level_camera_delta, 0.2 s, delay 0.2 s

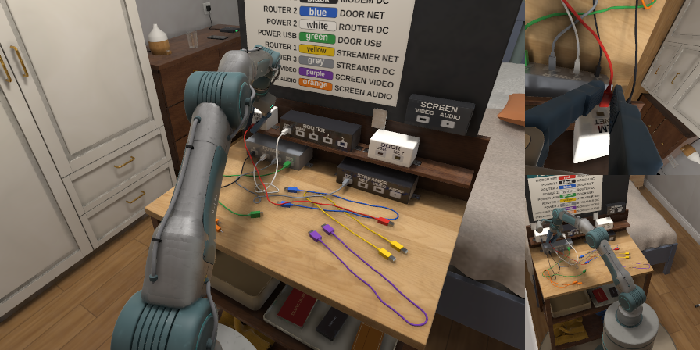R -70 511 1050, -25 93 28, -79 -36 50, 14. Base. Camera 645, -3 56 83, 100 5 0

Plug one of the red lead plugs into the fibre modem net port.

R504501504497500499493 B500500500
